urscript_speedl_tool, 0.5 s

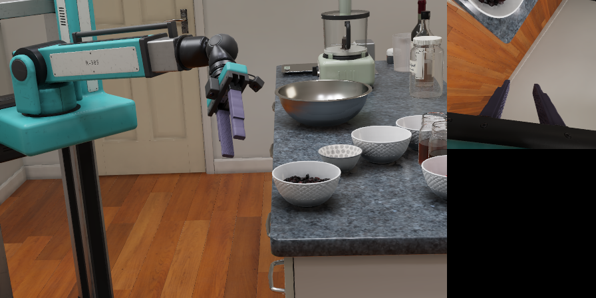R -5 396 1298, 5 58 -82, 40 -76 -51, 51. Camera 573, -2 30 95, 100 6 0

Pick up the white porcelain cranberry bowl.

speedl(in_tool([0.146, -0.055, -0.089, 0.36, 0.34, 0.52]), a=5)
rq_move(154)
